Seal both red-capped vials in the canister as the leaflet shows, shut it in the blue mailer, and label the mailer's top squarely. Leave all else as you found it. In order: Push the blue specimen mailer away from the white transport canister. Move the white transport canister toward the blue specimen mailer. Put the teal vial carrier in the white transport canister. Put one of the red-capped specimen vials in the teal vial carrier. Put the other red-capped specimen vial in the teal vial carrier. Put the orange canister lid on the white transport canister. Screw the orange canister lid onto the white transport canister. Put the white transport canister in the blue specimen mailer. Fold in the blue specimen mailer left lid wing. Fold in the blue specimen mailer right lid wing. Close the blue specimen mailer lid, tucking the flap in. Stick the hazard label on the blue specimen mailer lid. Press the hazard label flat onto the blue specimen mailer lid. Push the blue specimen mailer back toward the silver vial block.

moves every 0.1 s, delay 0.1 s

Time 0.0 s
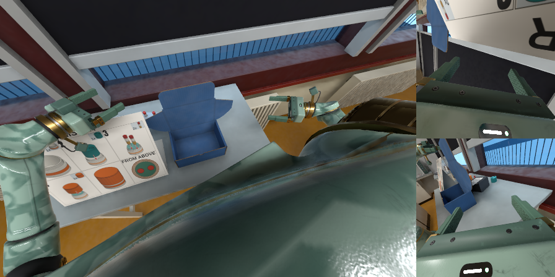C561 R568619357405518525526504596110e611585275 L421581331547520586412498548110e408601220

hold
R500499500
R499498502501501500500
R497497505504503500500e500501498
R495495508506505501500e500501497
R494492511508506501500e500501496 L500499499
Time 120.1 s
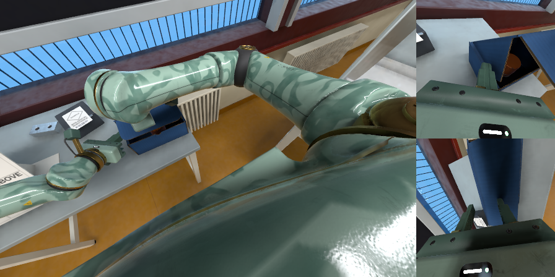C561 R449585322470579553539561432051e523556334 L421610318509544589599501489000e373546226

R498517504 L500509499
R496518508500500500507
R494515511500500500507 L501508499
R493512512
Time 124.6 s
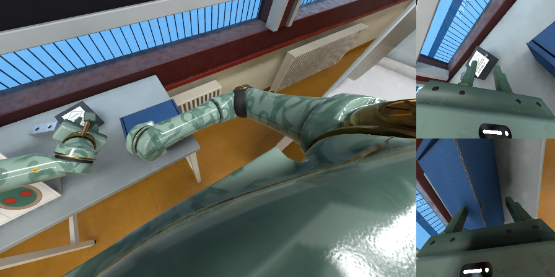C561 R450619317474582552537558427086e527578324 L391602323448539576555584494038e378540238

L484499504492495516500e506507510
L484499504491495515503e505512507
L485500504491495514500
L486500504492495513500
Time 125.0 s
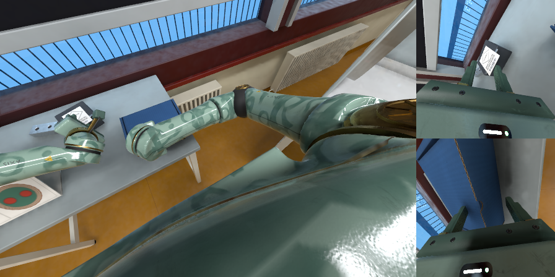C561 R450619317474582552537558427086e527578324 L385602325435534567535593487041e380543242

L491500502495497509500
hold
hold
hold
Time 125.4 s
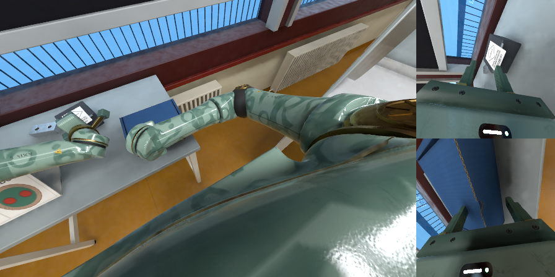C561 R450619317474582552537558427086e527578324 L381602326428530562523595480041e382544245

R501499500 L496515502
R501492499 L491528505
R503473495 L487529508500501500500
R506457493498500500487 L486521510e504514502
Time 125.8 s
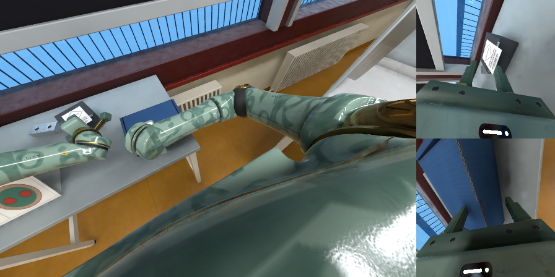C561 R451618317475583550538556427084e527577325 L379608327427530562523595480041e384548245

R507461502493498502500 L484513512e504510502
R508474516487497504476 L485507513
R509483526483496505500 L490502510
R510489527484496506500 L496501504
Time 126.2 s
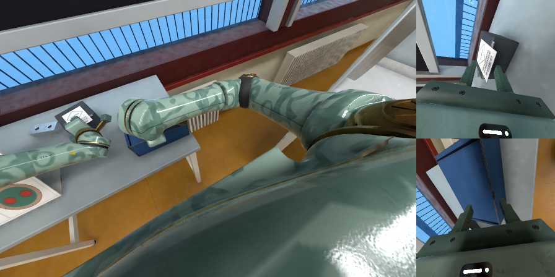C561 R453604318471586541538550422059e531572330 L372614332428530562523595480041e386552247

R506494517491497504500
hold
R500499500
R500499499500500500500 L500499500500500500460
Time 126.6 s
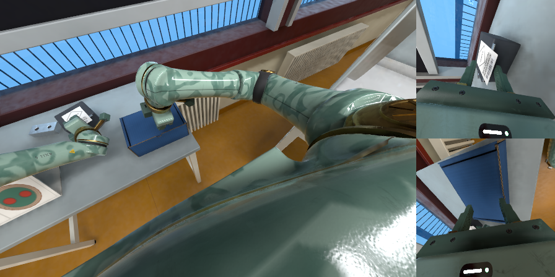C561 R456601325465590526539539417059e541571332 L371615333428530562523595480041e386552247

hold
hold
L500500499
R501500502499500501488 L500499499
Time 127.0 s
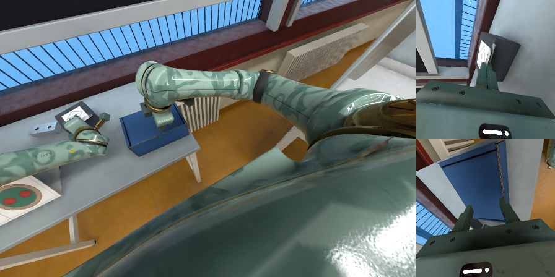C561 R456601325465590526539539417059e541571332 L371614333428530562523595480000e386552247

R505500512493499502500 L502494498
R509499523486497504476 L504486496
R512497529483496505500 L509478492
R512498530483495505492 L512470490e491483492
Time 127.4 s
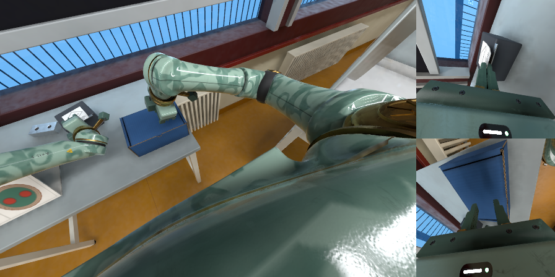C561 R458601330462591516540532414034e546571333 L372612332428531562523595480000e385550246

R511499530483496505500 L514464487
R511499530483496505500 L520463486500500500500
R512499529483496504500 L534473490500503500500
R512499527484496504500 L548485495500506500500e505499508
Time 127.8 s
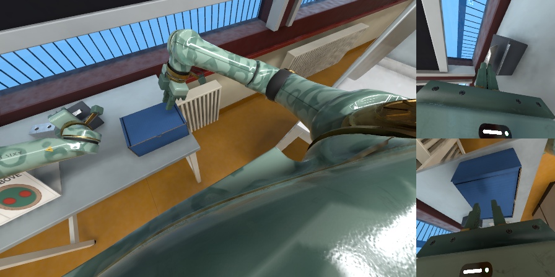C561 R462600343456589490544512411026e554571333 L378598327428531563523595480000e381543242

R507499517490498503500 L556492498500508500500e510503515
R503499506497499501500 L557493499500508500500e512507517
L557495497500508500500e515512519
L557495497500508500500e516512520
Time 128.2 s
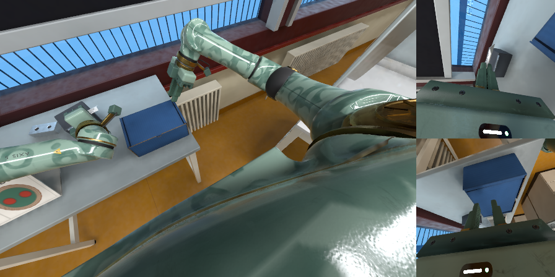C561 R465600351453585474547500412026e554570333 L400593325435531570521595477000e383544246

L557497498500509500500e519514520
L557497499500509500500e523516521
L557498498500508500500e525518521
R500500499 L557499497501508501500e528520521
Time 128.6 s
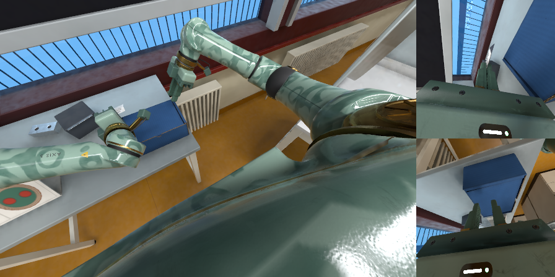C561 R465600351453585475547500412026e554570334 L424591325445532577519595474000e391550255

L557500498501509501500e530520520
L553500498500508500500e529518517
L533499498500505500500e519510510
L512499499
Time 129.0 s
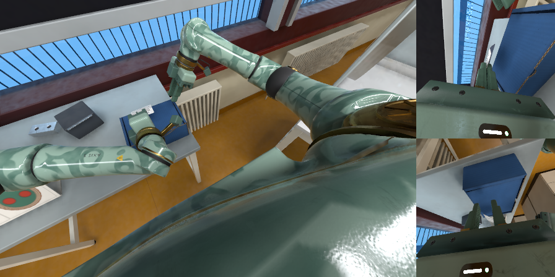C561 R465600351453585475547500412026e554570334 L448591324454531583515595473000e404558263

hold
hold
L498514503
R497500498 L497527506
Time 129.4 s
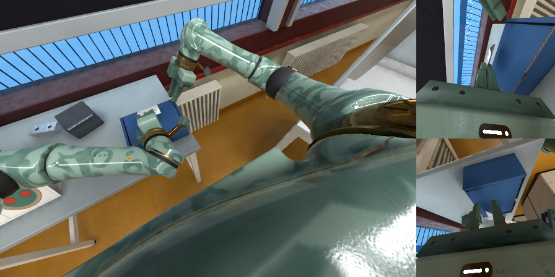C561 R465600351453585475547500412026e554570334 L451591324455531584514595473000e406559264

R481502488 L498527505
R464504478 L499520502e504503502
R456505472 L499517499e504502502
R457508472 L500516499
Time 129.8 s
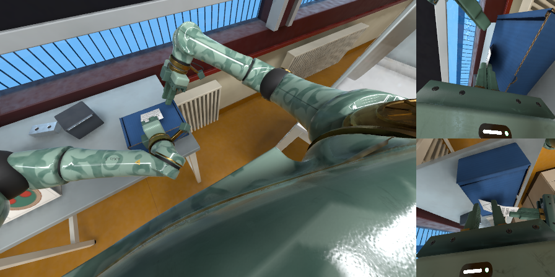C561 R458601346453585475547500412026e548571333 L450601326455531584514595473000e407561264

R463517477e468512488 L500516499
R471525483e474515486 L501515499
R484522490 L500509499
R495514496
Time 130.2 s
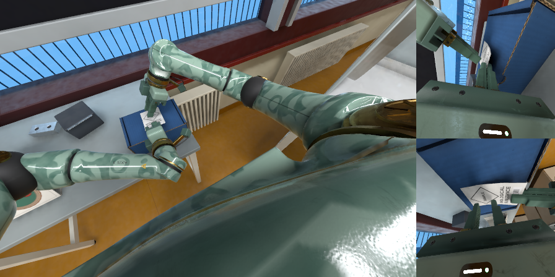C561 R442608336454585475548500412026e535575329 L451608325455531584514595473000e409563265

R501509500 L500500500
R501509500 L501499500500500500514
R501509500
hold
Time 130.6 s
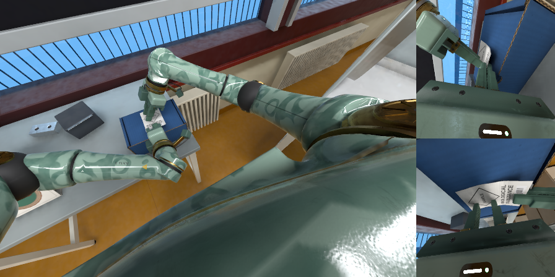C561 R440611336453584475547500412026e534577328 L450609326455531584515595472008e409564265

hold
L501501499499500499500
L502499495494500496500
L505498490488500493500
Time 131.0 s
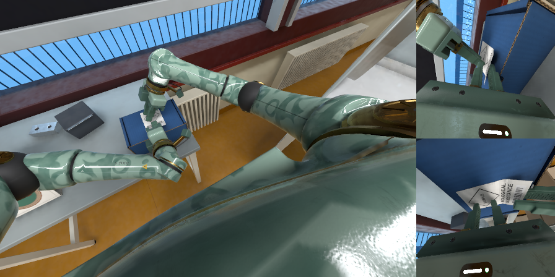C561 R440611336452584476547501412026e534577328 L450609326455531584514595473014e409564265

L506496486486503493500
R501507500 L505494484486506493506e485479498
R501503500 L498491481486510494500
R501498500 L490488478488512495526
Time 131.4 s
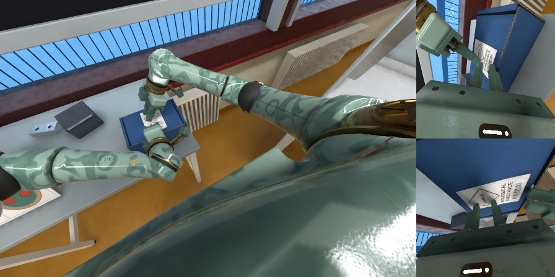C561 R440611336452584476547501412026e534577328 L453607320463550578522587455014e404559264

R502490498 L479486477492514497500
R503484494 L471485478496514498520
R509488484 L463486480497514499500
R514497475 L457489484497514500509e457464440
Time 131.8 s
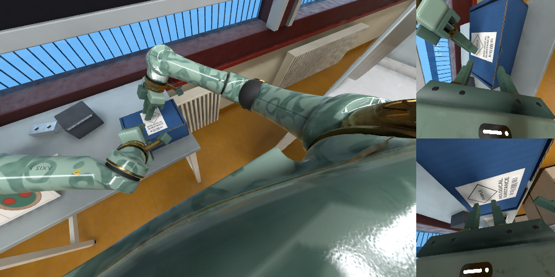C561 R441607334453585475547500412026e535575328 L445602311481561577515579441061e388545252

R512508479 L454490488498514500500e464466434
R506515490 L456491491498513499500e474473435
R502516497 L472494495499509499500e486485457
R500512499
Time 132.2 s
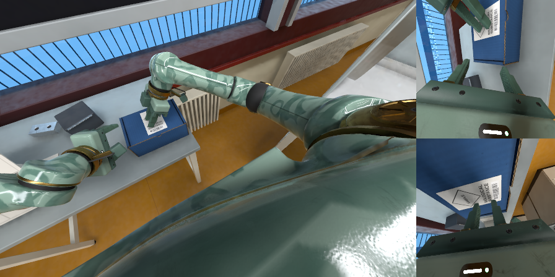C561 R445610327453585475547501412026e540579328 L426598305496564577503577436070e373532226

R501507500
hold
hold
hold
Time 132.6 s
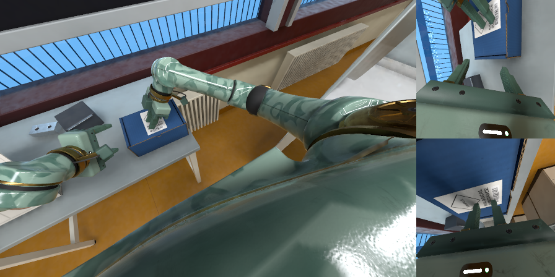C561 R445611327452584475547501412026e540580327 L423597305499564577501577436070e372531223

R501498500 L492494496e497500486
R504490502499500498514 L484489493e494499473
R516482511 L481486490e494495468
R531481522500500500525 L481486490e496495469
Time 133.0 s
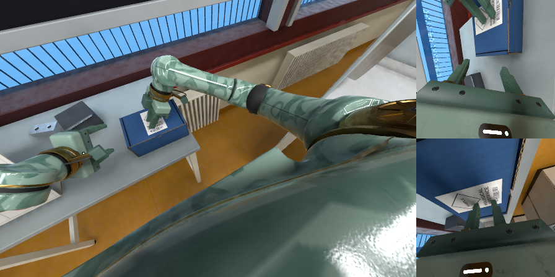C561 R446610327453585475547500412030e541579327 L420595303499564577501577436070e371530216

R539488528499500502500 L482486491e497496469
R541495528498500503514 L482487491e498499469
R541500527498500503500 L480487491e500501470
R540503527498500503511 L481488491e501498474
